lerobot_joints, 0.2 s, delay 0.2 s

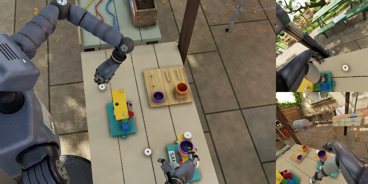R joints 16 80 -28 116 -84 27 -140, 500 -263 303, 7 76 -64, 100 -9 0, 96, tips 15 -12 123, 21 106 124, 4 106 125, -13 107 122, -28 104 102. L joints 82 46 -104 93 113 -93 -129, 412 243 174, 0 0 -100, 99 11 0, 41, tips 15 -18 124, 23 -74 125, 7 -74 125, -10 -40 65, -21 -39 59. Torso joints 791. Base. Camera 189 -553 1403, 23 46 -86, 91 -41 2
{"right_j1.pos": 16.3, "right_j2.pos": 80.2, "right_j3.pos": -27.9, "right_j4.pos": 115.7, "right_j5.pos": -83.6, "right_j6.pos": 26.6, "right_j7.pos": -140.1, "right_grip.pos": 100, "right_thumb_x.pos": 15.0, "right_thumb_y.pos": -12.1, "right_thumb_z.pos": 123.1, "right_index_x.pos": 21.1, "right_index_y.pos": 105.7, "right_index_z.pos": 124.2, "right_middle_x.pos": 4.0, "right_middle_y.pos": 106.3, "right_middle_z.pos": 125.3, "right_ring_x.pos": -12.5, "right_ring_y.pos": 106.7, "right_ring_z.pos": 121.6, "right_little_x.pos": -28.1, "right_little_y.pos": 104.4, "right_little_z.pos": 102.2, "left_j1.pos": 82.2, "left_j2.pos": 45.7, "left_j3.pos": -104.0, "left_j4.pos": 92.9, "left_j5.pos": 112.9, "left_j6.pos": -93.4, "left_j7.pos": -128.8, "left_grip.pos": 43, "left_thumb_x.pos": 15.3, "left_thumb_y.pos": -18.3, "left_thumb_z.pos": 124.0, "left_index_x.pos": 23.4, "left_index_y.pos": -74.5, "left_index_z.pos": 125.2, "left_middle_x.pos": 6.6, "left_middle_y.pos": -74.0, "left_middle_z.pos": 124.9, "left_ring_x.pos": -9.9, "left_ring_y.pos": -40.2, "left_ring_z.pos": 65.3, "left_little_x.pos": -21.1, "left_little_y.pos": -38.8, "left_little_z.pos": 58.7, "t1.pos": 791.5, "forward.pos": 0.0, "left.pos": 0.0, "turn_left.pos": 0.0}

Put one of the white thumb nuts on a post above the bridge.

{"right_j1.pos": 16.3, "right_j2.pos": 80.2, "right_j3.pos": -27.9, "right_j4.pos": 115.6, "right_j5.pos": -83.5, "right_j6.pos": 26.6, "right_j7.pos": -140.1, "right_grip.pos": 100, "right_thumb_x.pos": 14.9, "right_thumb_y.pos": -12.0, "right_thumb_z.pos": 123.1, "right_index_x.pos": 21.1, "right_index_y.pos": 105.6, "right_index_z.pos": 124.3, "right_middle_x.pos": 3.9, "right_middle_y.pos": 106.3, "right_middle_z.pos": 125.3, "right_ring_x.pos": -12.6, "right_ring_y.pos": 106.7, "right_ring_z.pos": 121.6, "right_little_x.pos": -28.2, "right_little_y.pos": 104.3, "right_little_z.pos": 102.2, "left_j1.pos": 75.3, "left_j2.pos": 51.1, "left_j3.pos": -106.4, "left_j4.pos": 86.1, "left_j5.pos": 113.3, "left_j6.pos": -83.8, "left_j7.pos": -130.0, "left_grip.pos": 46, "left_thumb_x.pos": 15.2, "left_thumb_y.pos": -16.8, "left_thumb_z.pos": 124.5, "left_index_x.pos": 23.7, "left_index_y.pos": -76.6, "left_index_z.pos": 125.2, "left_middle_x.pos": 6.6, "left_middle_y.pos": -75.8, "left_middle_z.pos": 125.4, "left_ring_x.pos": -10.0, "left_ring_y.pos": -40.0, "left_ring_z.pos": 66.8, "left_little_x.pos": -20.6, "left_little_y.pos": -38.8, "left_little_z.pos": 59.3, "t1.pos": 791.1, "forward.pos": 0.2, "left.pos": 0.0, "turn_left.pos": 0.0}
